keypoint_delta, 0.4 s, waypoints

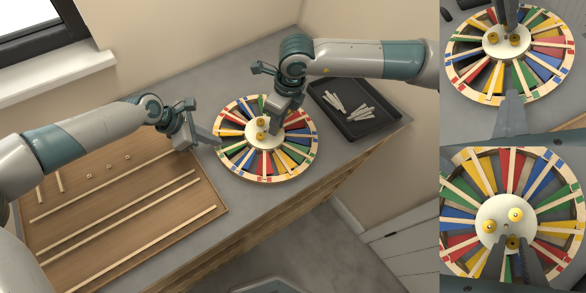R 148 625 432, 0 100 0, 62 0 79, 25. L -30 646 399, 60 79 15, 24 0 -97, 0. Base. Camera 1549, -3 86 51, 100 3 0

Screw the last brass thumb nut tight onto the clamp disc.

R500501500508500534493500465 L500503500500501499500501499 B500500500
